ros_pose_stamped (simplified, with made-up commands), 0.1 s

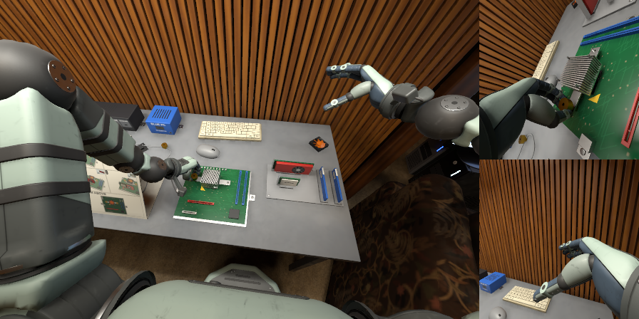R 530 -146 397, 26 82 -51, 94 -8 34, 81, tips 13 -10 103, 18 89 104, 3 90 105, -11 90 102. L 453 222 55, 3 1 -100, -91 42 -3, 14, tips 14 -25 104, 20 -55 105, 5 -49 104, -9 -36 47. Base. Head 7 54. Camera 129 13 650, 57 7 -82, 12 -99 0
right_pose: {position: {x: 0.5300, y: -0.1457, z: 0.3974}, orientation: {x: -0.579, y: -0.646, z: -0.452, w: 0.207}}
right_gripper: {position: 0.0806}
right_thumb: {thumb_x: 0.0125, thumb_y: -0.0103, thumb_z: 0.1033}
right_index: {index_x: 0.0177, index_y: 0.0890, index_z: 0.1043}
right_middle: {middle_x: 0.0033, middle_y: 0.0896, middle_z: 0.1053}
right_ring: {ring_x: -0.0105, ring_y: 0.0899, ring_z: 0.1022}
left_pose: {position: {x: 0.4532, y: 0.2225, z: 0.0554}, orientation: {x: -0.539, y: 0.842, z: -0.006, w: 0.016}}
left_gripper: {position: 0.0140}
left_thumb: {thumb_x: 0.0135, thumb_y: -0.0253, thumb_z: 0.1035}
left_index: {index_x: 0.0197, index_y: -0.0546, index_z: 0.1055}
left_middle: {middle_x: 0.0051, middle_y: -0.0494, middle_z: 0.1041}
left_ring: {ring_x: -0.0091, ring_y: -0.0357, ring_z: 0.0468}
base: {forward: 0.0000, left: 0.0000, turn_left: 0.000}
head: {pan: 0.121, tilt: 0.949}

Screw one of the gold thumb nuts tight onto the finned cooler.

right_pose: {position: {x: 0.5290, y: -0.1475, z: 0.3976}, orientation: {x: -0.579, y: -0.646, z: -0.453, w: 0.208}}
left_pose: {position: {x: 0.4507, y: 0.2175, z: 0.0565}, orientation: {x: -0.536, y: 0.844, z: -0.008, w: 0.010}}
left_gripper: {position: 0.0005}
left_thumb: {thumb_x: 0.0155, thumb_y: -0.0463, thumb_z: 0.0955}
left_index: {index_x: 0.0187, index_y: -0.0416, index_z: 0.1015}
left_middle: {middle_x: 0.0041, middle_y: -0.0414, middle_z: 0.1001}
left_ring: {ring_x: -0.0091, ring_y: -0.0357, ring_z: 0.0467}
base: {forward: -0.0001, left: -0.0001, turn_left: 0.000}
